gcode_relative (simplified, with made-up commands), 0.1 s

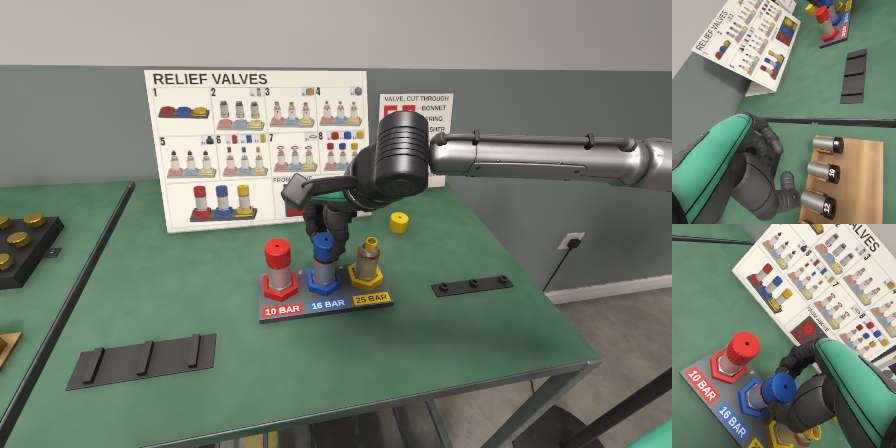R 485 -171 101, 0 1 -100, 99 15 0, 30, tips 15 25 124, 23 70 125, 6 69 125, -10 42 56, -22 42 51. L 521 361 152, 0 0 -100, -51 86 0, 13, tips 17 -27 107, 17 -67 108, 6 -43 74, -10 -41 66, -22 -40 59. Base. Head -22 31. Camera 150 -34 433, 71 -32 -63, -37 -93 6

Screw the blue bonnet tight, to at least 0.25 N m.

T1 G91 G1 X0.0 Y0.0 Z0.0 A0.1 B0.0 C-11.5 S15.0
